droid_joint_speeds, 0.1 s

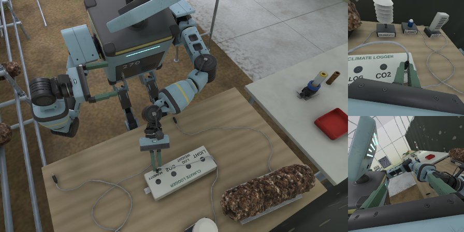R joints 70 32 15 126 -61 87 6, 366 -205 1213, 8 99 -9, 96 -10 -25, 110. L joints 119 -5 -98 74 39 -61 -101, 642 -160 962, 77 -27 -58, -33 -94 1, 10. Torso joints 392. Base. Camera 929 -266 1768, -48 29 -83, 46 89 3

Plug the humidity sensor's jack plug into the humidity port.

[0.00, 0.00, 0.00, -0.01, 0.00, 0.00, -0.01, 0.00, -0.04, -0.04, -0.03, -0.07, -0.13, 0.06, 0.04, 1.00, 0.000, 0.000, 0.000, 0.00]
